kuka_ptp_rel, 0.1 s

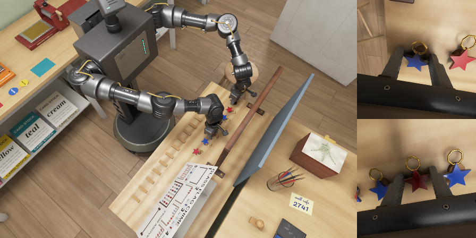R joints 86 -14 -108 39 -72 4 -34, 636 16 15, 14 0 -99, -1 -100 0, 45. L joints 96 23 -126 70 -59 16 -47, 625 284 14, 1 0 -100, -12 -99 0, 44. Torso joints 674. Base. Camera 767 -461 1143, -28 35 -90, 80 59 -2

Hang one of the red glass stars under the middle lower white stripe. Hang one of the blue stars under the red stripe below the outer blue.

R: PTP_REL {A1 0.11, A2 0.32, A3 0.22, A4 0.85, A5 0.06, A6 -0.60, A7 0.44}
R: GRIP(43.1)
L: PTP_REL {A1 0.13, A2 0.07, A3 0.03, A4 0.32, A5 -0.04, A6 -0.32, A7 0.18}
L: GRIP(38.1)
